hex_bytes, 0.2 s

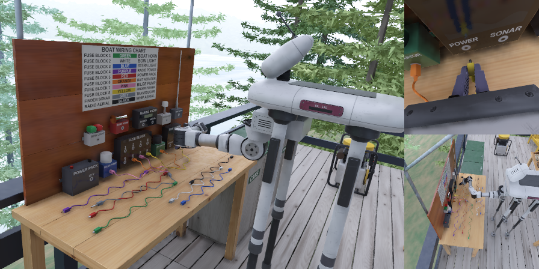R -86 681 1856, -60 71 35, 51 0 86, 13. Base. Camera 732, 3 30 95, 99 -11 0

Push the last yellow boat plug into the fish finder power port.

80880481F80C7FA7F4FFF800800800
